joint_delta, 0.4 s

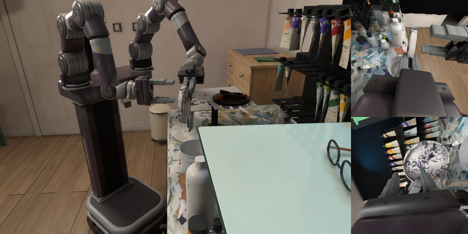R joints 3 22 41 107 -34 -80 -83, 555 -87 1098, 86 52 0, -1 1 -100, 54. L joints -6 34 12 97 -82 -46 41, 571 -22 1075, 42 -76 -49, -88 -47 -2, 12. Torso joints 744. Camera 1157 -685 1370, -64 65 -40, 73 69 -4

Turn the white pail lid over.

R508506512502493482490500 L472436575528695546182488
